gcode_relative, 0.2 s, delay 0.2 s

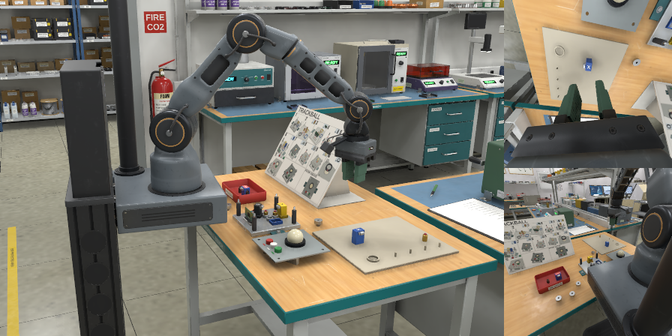R 518 -152 214, 1 0 -100, -49 87 -1, 26. Base. Camera -97 -1399 666, 25 92 -30, 97 -26 0

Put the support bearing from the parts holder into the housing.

M100 (base) 31.3 0.4 1.7
